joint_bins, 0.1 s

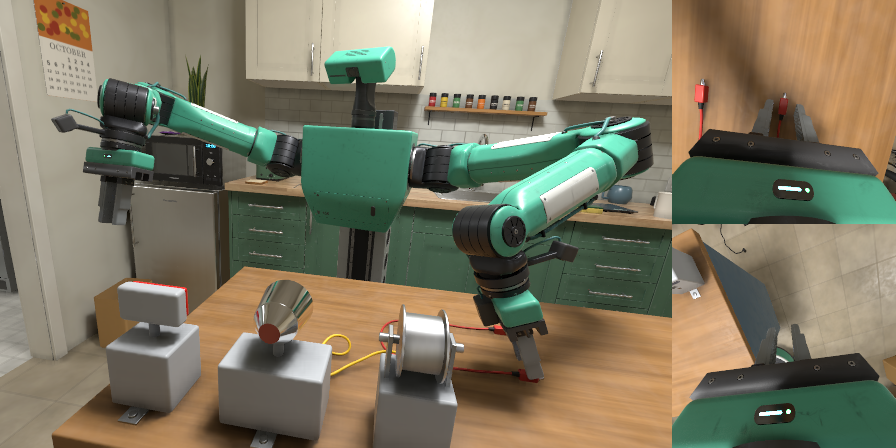R joints 120 50 -115 97 -82 75 -136, 653 -304 168, 25 1 -97, 1 -100 0, 22. L joints 110 50 -124 98 -95 90 -36, 590 409 33, -7 42 -91, 99 16 0, 32. Torso joints 563. Base. Camera 1087 255 332, -92 -29 -25, -31 95 6

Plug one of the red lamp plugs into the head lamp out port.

128 128 128 128 128 128 128 50 127 127 127 127 128 126 129 74 127 128 128 128
